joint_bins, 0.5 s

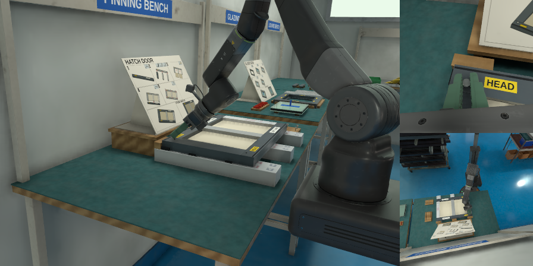R joints 25 50 87 83 29 66, 633 -159 882, 71 20 -68, 29 -96 2, 10. Torso joints 483. Base. Camera 56 779 1202, 44 -86 -28, -88 -47 4

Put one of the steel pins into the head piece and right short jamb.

128 128 128 130 128 126 52 128 128 128 128
